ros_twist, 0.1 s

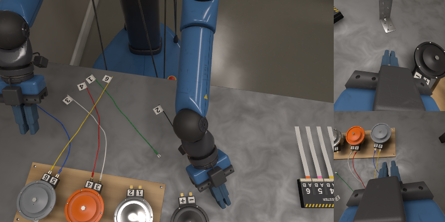R 572 -186 118, 67 0 -74, 0 -100 0, 12. L 715 276 18, 65 41 -64, 53 -85 0, 4. Camera 773 140 775, -36 -1 -93, -3 100 0

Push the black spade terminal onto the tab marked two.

right_twist: {linear: {x: 0.000, y: 0.000, z: 0.000}, angular: {x: 0.00, y: 0.00, z: 0.00}}
right_gripper: {position: 0.012}
left_twist: {linear: {x: 0.000, y: 0.000, z: 0.000}, angular: {x: 0.00, y: 0.00, z: 0.00}}
left_gripper: {position: 0.001}
